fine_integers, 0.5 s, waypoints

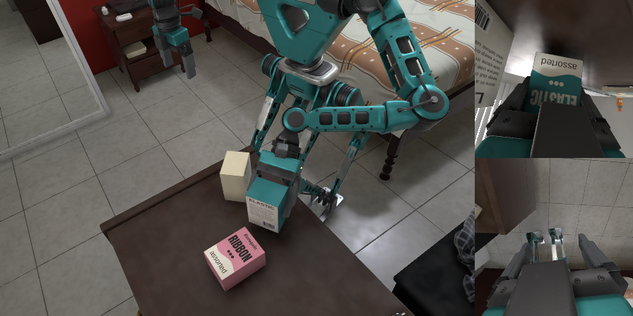R 430 -150 211, 0 0 -100, 0 -100 0, 94. L 562 293 73, 73 21 -64, -28 96 0, 84. Camera 903 611 749, -44 -52 -73, -69 72 -10
42974,-14976,21122,31414,-1,-8,9400,56199,29333,7327,-3198,22524,1497,8379

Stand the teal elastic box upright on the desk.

42972,-14979,21123,31414,-2,-7,9400,56090,29435,5317,-3205,22528,1498,8201
